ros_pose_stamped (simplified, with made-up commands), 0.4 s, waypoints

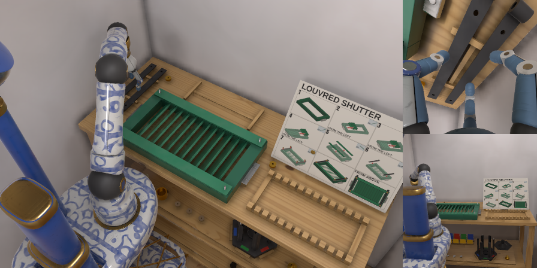R 500 289 65, 0 0 -100, 1 100 0, 71, tips 0 -44 147, 37 22 147, -37 22 147. Base. Camera -328 -629 1220, 51 36 -78, 54 -84 -3
pose: {position: {x: 0.4995, y: 0.2893, z: 0.0652}, orientation: {x: 0.007, y: 1.000, z: -0.002, w: 0.001}}
gripper: {position: 0.0710}
thumb: {thumb_x: 0.0000, thumb_y: -0.0439, thumb_z: 0.1468}
index: {index_x: 0.0374, index_y: 0.0219, index_z: 0.1466}
middle: {middle_x: -0.0374, middle_y: 0.0217, middle_z: 0.1465}
base: {forward: 0.0000, left: 0.0000, turn_left: 0.000}

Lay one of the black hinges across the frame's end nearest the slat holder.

pose: {position: {x: 0.4996, y: 0.2884, z: 0.0544}, orientation: {x: 0.008, y: 1.000, z: 0.002, w: 0.001}}
gripper: {position: 0.0712}
thumb: {thumb_x: 0.0000, thumb_y: -0.0439, thumb_z: 0.1469}
index: {index_x: 0.0372, index_y: 0.0217, index_z: 0.1466}
middle: {middle_x: -0.0375, middle_y: 0.0221, middle_z: 0.1466}
